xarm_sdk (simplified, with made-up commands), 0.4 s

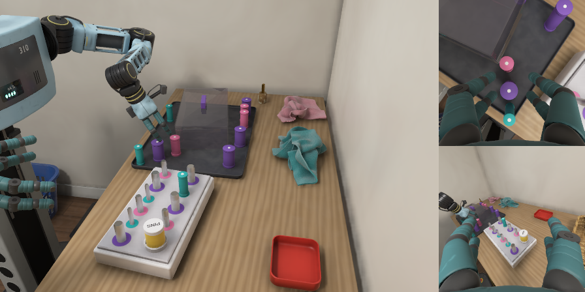R 425 -320 323, 60 76 -26, 74 -65 -17, 112, tips 19 -66 131, 19 66 131, -19 66 131, -19 -66 131. L 410 197 119, 33 26 -91, 63 -78 1, 51, tips 19 34 131, 19 -33 131, -19 -33 131, -19 34 131. Base. Camera 864 -713 682, -23 82 -53, 96 27 -1
right.set_servo_cartesian([425.2, -319.6, 323.3, -147.2, -72.2, 17.4])
right.set_gripper_position(850)
right.move_thumb(18.6, -65.9, 131.2)
right.move_index(18.6, 65.7, 131.2)
right.move_middle(-18.6, 65.7, 131.2)
right.move_ring(-18.6, -65.7, 131.2)
left.set_servo_cartesian([409.8, 196.6, 119.3, 179.5, -25.1, 39.3])
left.set_gripper_position(386)
left.move_thumb(18.6, 33.6, 130.8)
left.move_index(18.6, -33.3, 130.9)
left.move_middle(-18.6, -33.4, 130.8)
left.move_ring(-18.6, 33.5, 131.2)
base.move(0.0, 0.0, 0.0)

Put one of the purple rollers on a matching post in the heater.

right.set_servo_cartesian([425.8, -320.1, 322.9, -147.2, -72.2, 17.4])
left.set_servo_cartesian([407.1, 203.4, 107.7, 180.1, -25.0, 40.4])
left.set_gripper_position(390)
left.move_thumb(18.6, 34.1, 131.0)
left.move_index(18.6, -33.6, 130.9)
left.move_middle(-18.6, -33.7, 130.8)
left.move_ring(-18.6, 34.1, 131.0)
base.move(-0.2, -0.3, 0.0)
